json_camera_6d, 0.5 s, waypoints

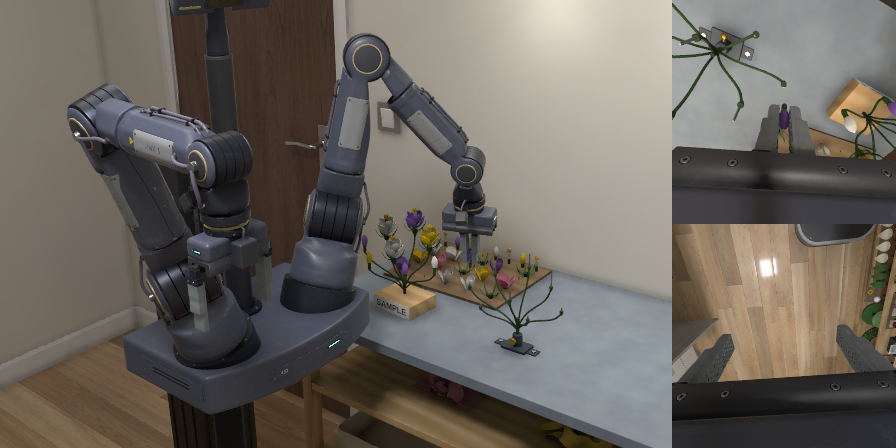R -147 120 1254, 4 93 36, 67 -29 68, 110. L 298 73 1927, 9 87 48, -92 -11 39, 9. Base. Camera 973, -4 -93 -36
{"right": {"position": [-0.147, 0.120, 1.254], "rotation": [-0.743, -0.214, 0.635, 0.668, -0.295, 0.683], "gripper": 0.110}, "left": {"position": [0.298, 0.073, 1.927], "rotation": [-0.392, 0.474, -0.789, -0.915, -0.113, 0.387], "gripper": 0.009}, "base": [0.000, 0.000, 0.000]}

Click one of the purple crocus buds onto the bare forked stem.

{"right": {"position": [-0.147, 0.120, 1.255], "rotation": [-0.743, -0.213, 0.635, 0.668, -0.295, 0.683], "gripper": 0.110}, "left": {"position": [0.298, 0.089, 1.927], "rotation": [-0.392, 0.469, -0.792, -0.915, -0.113, 0.386], "gripper": 0.007}, "base": [0.000, 0.000, 0.000]}
